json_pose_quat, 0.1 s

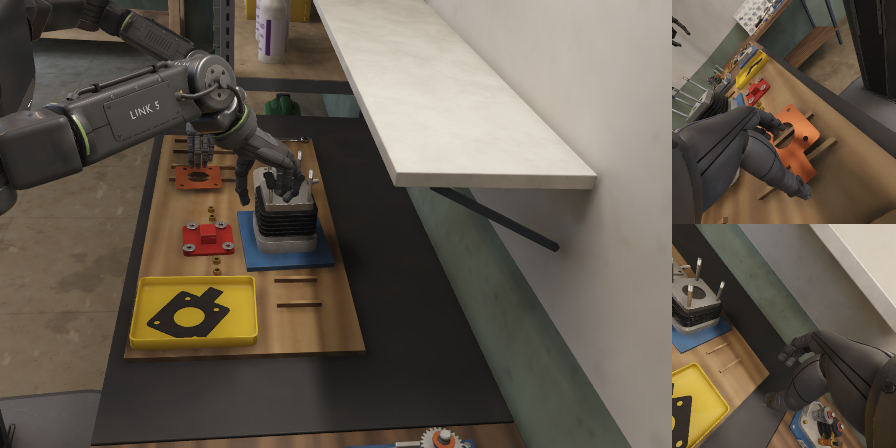R 490 -282 284, 0 0 -100, 98 20 0, 47, tips 13 10 104, 20 68 106, 6 69 105, -8 34 55, -18 33 50. L 410 297 53, 0 0 -100, 9 100 0, 78, tips 12 6 104, 18 -83 105, 4 -85 105, -11 -84 102, -23 -84 88. Base. Camera 370 -1063 751, 24 81 -54, 97 -22 10
{"right": {"position": [0.490, -0.282, 0.284], "rotation": [0.000, 0.632, 0.775, -0.001], "gripper": 0.047, "thumb": [0.013, 0.010, 0.104], "index": [0.020, 0.068, 0.106], "middle": [0.006, 0.069, 0.105], "ring": [-0.008, 0.034, 0.055], "little": [-0.018, 0.033, 0.050]}, "left": {"position": [0.410, 0.297, 0.053], "rotation": [0.002, -0.044, -0.999, 0.002], "gripper": 0.078, "thumb": [0.012, 0.006, 0.104], "index": [0.018, -0.083, 0.105], "middle": [0.004, -0.085, 0.105], "ring": [-0.011, -0.084, 0.102], "little": [-0.023, -0.084, 0.088]}, "base": [0.000, 0.000, 0.000]}

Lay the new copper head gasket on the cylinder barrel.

{"right": {"position": [0.490, -0.281, 0.284], "rotation": [0.000, 0.632, 0.775, 0.000], "thumb": [0.013, 0.009, 0.104], "index": [0.020, 0.069, 0.106], "ring": [-0.008, 0.034, 0.056], "little": [-0.018, 0.033, 0.049]}, "left": {"position": [0.410, 0.297, 0.036], "gripper": 0.077, "middle": [0.004, -0.084, 0.105]}}
